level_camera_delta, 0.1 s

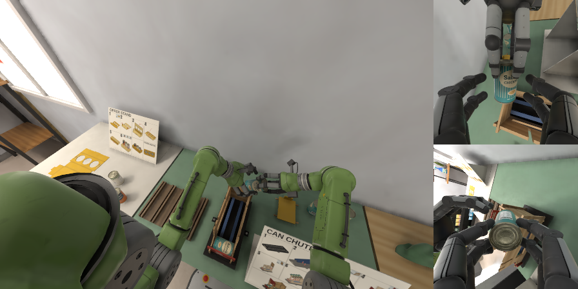R 191 590 327, -71 64 29, 69 72 9, 35, tips 19 -25 146, 18 25 146, -18 26 146, -18 -26 146. L 143 580 331, 69 72 9, -14 25 -96, 67, tips 19 41 146, 18 -42 146, -18 -41 146, -18 41 147. Base. Camera 871, 0 73 69, 100 0 0

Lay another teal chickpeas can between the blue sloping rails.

R500500500500500500485t499517494i501475490m501474490r501526490 L516516502500500500494t500496500i500504500m500504500r500496500 B500500500
